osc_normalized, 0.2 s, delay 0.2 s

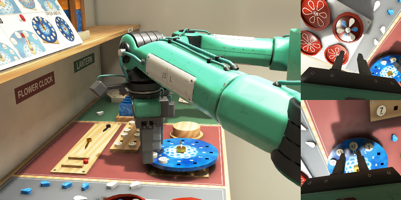R 520 123 66, 0 0 -100, 0 -100 0, 30. L 509 351 137, 0 0 -100, 27 -96 0, 36. Base. Camera 381 1021 435, 17 -95 -26, -99 -16 -3

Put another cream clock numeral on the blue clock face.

[0.095, -0.256, -0.017, 0.000, 0.000, 0.000, 0.45, 0.000, 0.000, 0.000, 0.000, 0.000, 0.000, 0.34, 0.000, 0.000, 0.000]
